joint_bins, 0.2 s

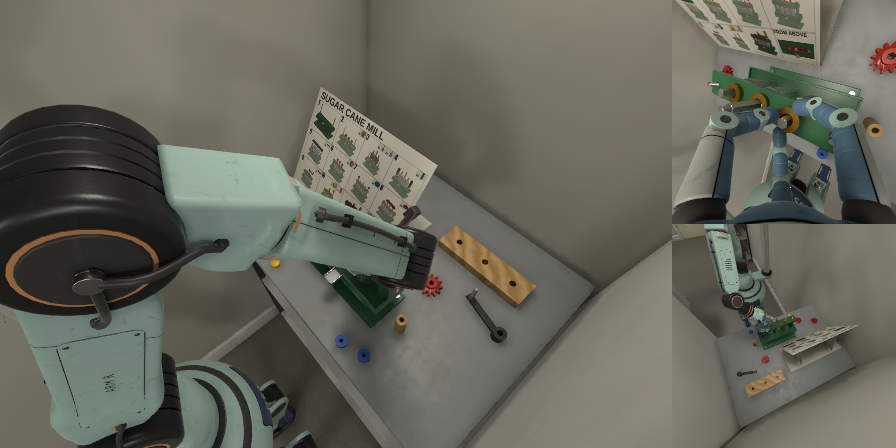R joints 16 15 121 52 48 55, 439 23 1049, 22 53 -82, -26 -78 -57, 24, tips 0 -15 143, 21 7 146, -21 6 146. Torso joints 311. Base. Camera 193 -245 1659, 32 48 -82, 77 -63 -7

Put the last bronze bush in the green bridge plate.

128 122 126 122 134 137 47 128 127 128 132 129 129 124 129 129 128 128 128 128
